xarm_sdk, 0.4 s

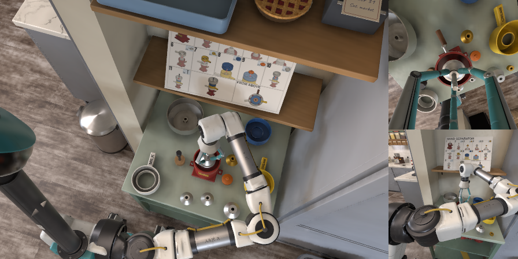R 492 -333 166, -4 0 -100, -86 -50 3, 26, tips 0 -17 199, 18 10 200, -17 11 200. Base. Camera 84 -379 1474, 37 9 -93, 23 -97 0
arm.set_servo_cartesian([492.0, -333.5, 165.8, 178.3, 1.3, -59.8])
arm.set_gripper_position(124)
arm.move_thumb(0.0, -17.0, 198.6)
arm.move_index(17.7, 10.5, 199.5)
arm.move_middle(-16.5, 11.3, 199.7)
base.move(0.0, 0.0, 0.0)

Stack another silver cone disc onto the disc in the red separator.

arm.set_servo_cartesian([491.6, -333.3, 217.6, 178.3, 1.3, -59.9])
arm.set_gripper_position(181)
arm.move_thumb(0.0, -25.0, 199.6)
arm.move_index(21.4, 12.4, 199.5)
arm.move_middle(-21.7, 12.9, 199.7)
base.move(0.0, -0.1, 0.0)
